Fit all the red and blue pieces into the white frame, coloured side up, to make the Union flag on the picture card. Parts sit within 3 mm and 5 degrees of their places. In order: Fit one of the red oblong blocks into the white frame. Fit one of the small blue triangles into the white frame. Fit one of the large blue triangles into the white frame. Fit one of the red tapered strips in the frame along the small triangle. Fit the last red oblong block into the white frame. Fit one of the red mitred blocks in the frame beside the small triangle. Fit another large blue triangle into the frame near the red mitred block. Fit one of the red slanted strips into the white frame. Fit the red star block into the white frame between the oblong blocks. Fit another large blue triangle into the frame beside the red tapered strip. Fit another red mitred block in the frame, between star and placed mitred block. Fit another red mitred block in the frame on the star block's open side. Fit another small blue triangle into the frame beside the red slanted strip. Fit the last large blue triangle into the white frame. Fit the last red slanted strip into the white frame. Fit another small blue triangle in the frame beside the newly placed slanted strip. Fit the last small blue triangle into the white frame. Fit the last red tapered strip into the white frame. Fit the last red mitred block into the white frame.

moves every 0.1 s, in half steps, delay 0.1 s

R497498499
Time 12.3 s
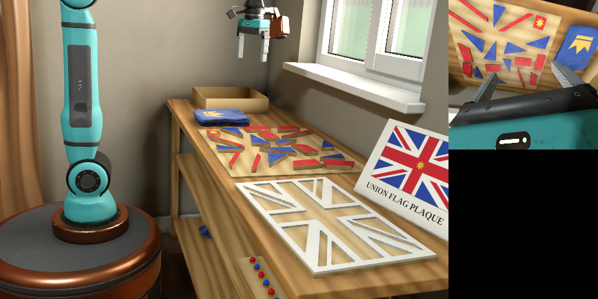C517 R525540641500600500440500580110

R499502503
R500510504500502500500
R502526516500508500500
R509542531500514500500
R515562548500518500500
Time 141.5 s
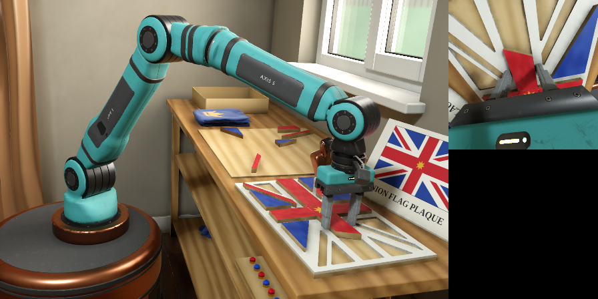C517 R565607472500600500405500470053

R495454530499508498500
R494452552499514498503
R491460584500522500500
R489468609500524500500
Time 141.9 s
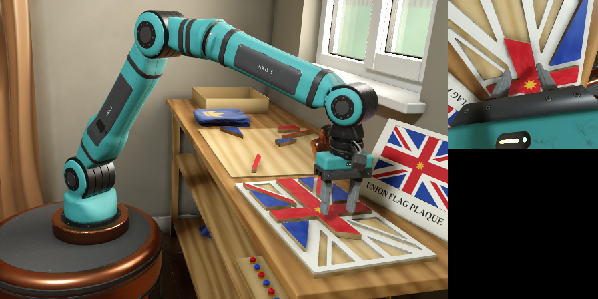C517 R565601475500600500404500473053

R487480626500526500500
R484488634500526500500
R486494638502526499500
R486498638502526499500
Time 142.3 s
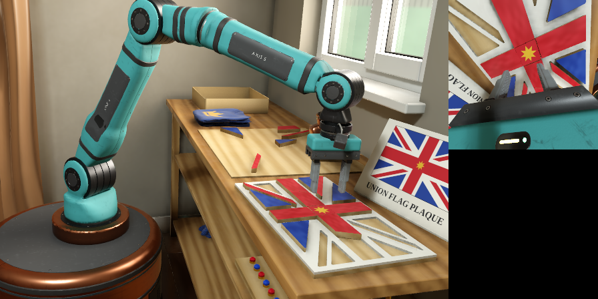C517 R563597497500600499401500489056

R486498638502526499500
R485496641500528500500
R485496641500528500500
R486496638502526499500
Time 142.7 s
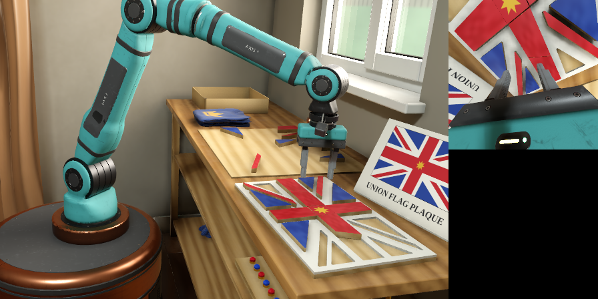C517 R562597517500600499400500503056

R486496638502526499500
R486496638502526499500
R486498640502526499500
R486496638502526499500
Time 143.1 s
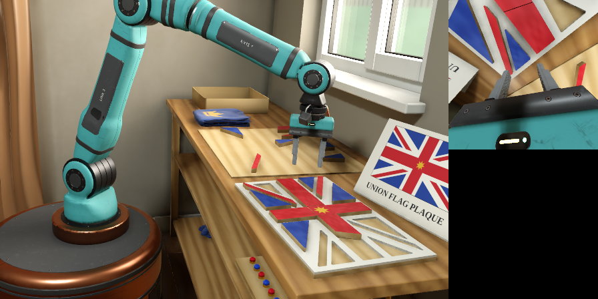C517 R560597540500600499402500519056

R486496638502526499500
R484496639502526499500
R484498639502526499500
R486498638502526499500
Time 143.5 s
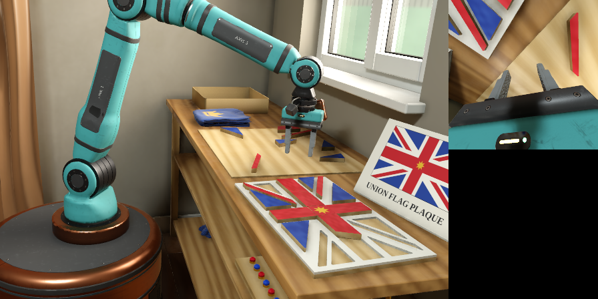C517 R558597566500600499406500535056

R486498638500528500500
R486496638500528500500
R486496638502526499500
R486496638502526499500
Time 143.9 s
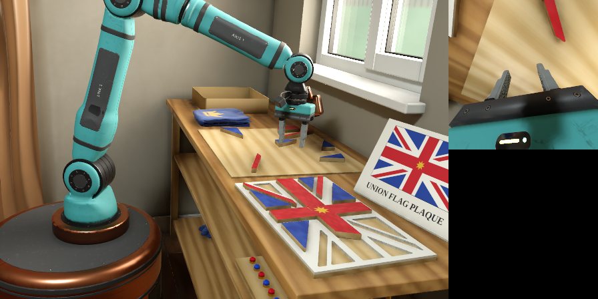C517 R556598589500600499413500549056

R485498636502526499500
R487504635503526501500
R487508626502526499500
R488512613502526499500
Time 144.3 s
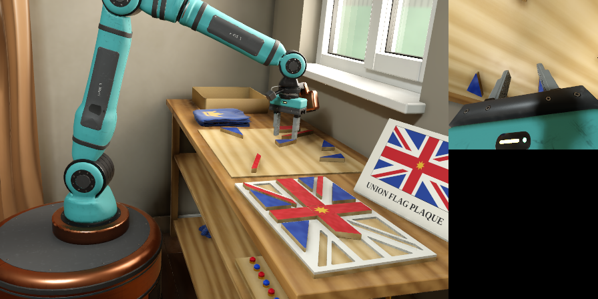C517 R554598612500600499421500562056

R488516592502524499500
R490518571502520499500
R494518548502514499500
R496516528500510500500
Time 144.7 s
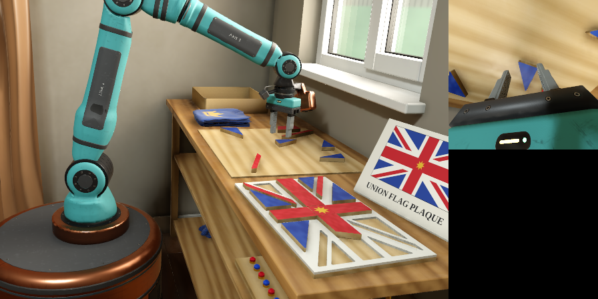C517 R553601627500600500430500572056

R497512514
R498510505
hold
hold
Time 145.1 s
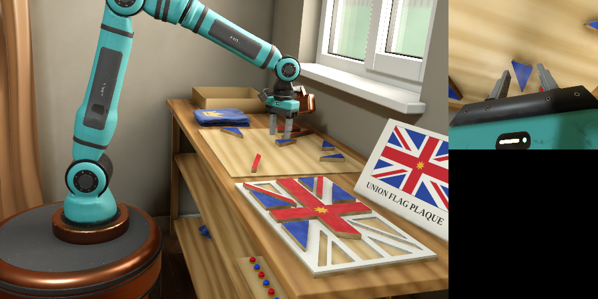C517 R553603629500600500433500574056

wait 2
R498506501
R498514501
R498520501
R498520501
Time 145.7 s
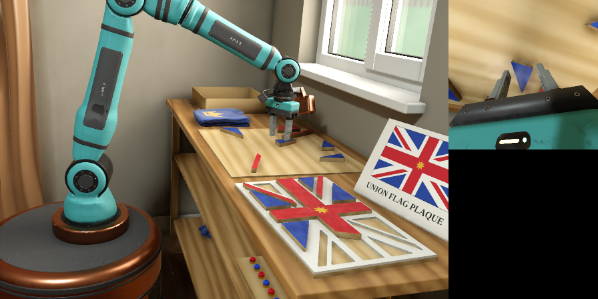C517 R553605629500600500433500574056

R497516499
R497512499
hold
hold
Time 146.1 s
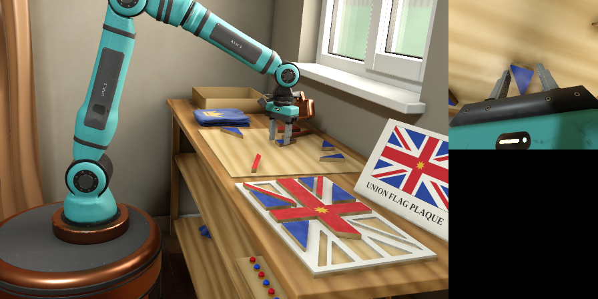C517 R553608629500600500433500574056

R498498501
R498498501500500500460
R498498501500500500460
R498496501500500500460
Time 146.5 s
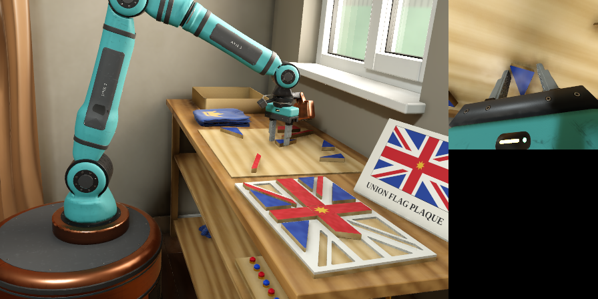C517 R553609629500600500433500574045

R498496501502500499490
R498496501500500500490
R498496501500500500490
hold
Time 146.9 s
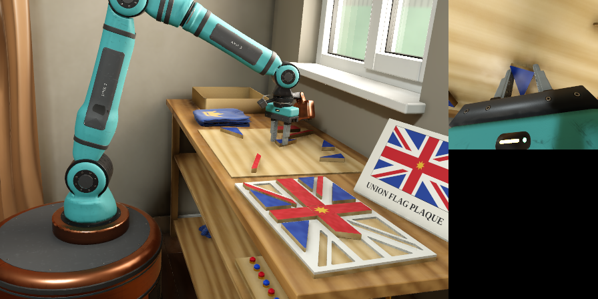C517 R553609629500600500433500574041

hold
R497498499
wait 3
R498490501
R498482501
R497468499500502500500
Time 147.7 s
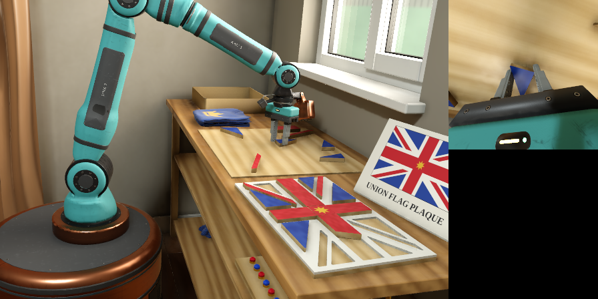C517 R553608629500600500433500574041

R494458492500506500500
R490452472500516500500
R486452450500528500500
R481460417500538500500
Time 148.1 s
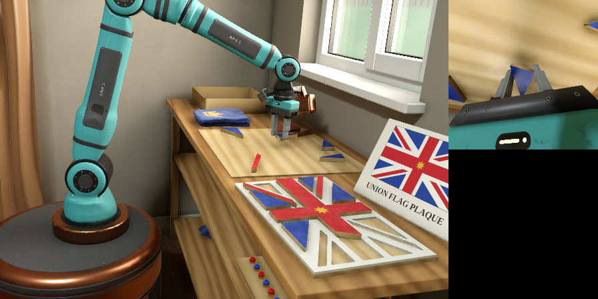C517 R552602627500600500437500577041

R475468391500546500500
R471480373499550498500
R468488366497550499500
R468494364498550501500
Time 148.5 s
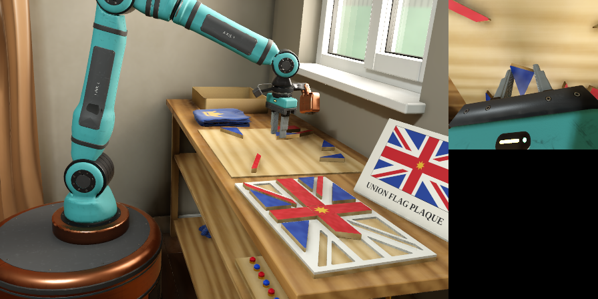C517 R548597609500600501459499591041

R467496362498550501500
R469498361498552501500
R469498361497552499500
R469498361498552501500
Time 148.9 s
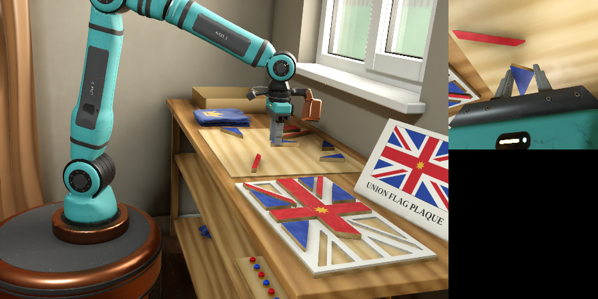C517 R544597590500600501483499599041

R469498361498550501500
R469498361498550501500
R469498361498550501500
R467500362498550501500
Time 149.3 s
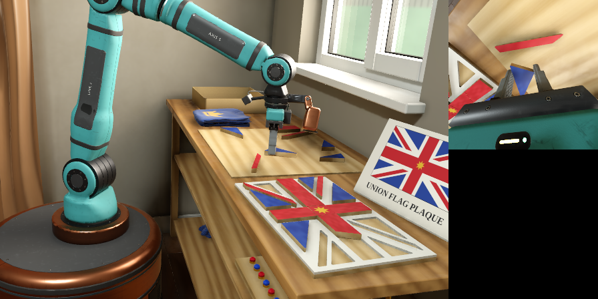C517 R539597567500600501512499599041

R468502364498550501500
R470508374498550501500
R473512388498550501500
R479516407498546501500
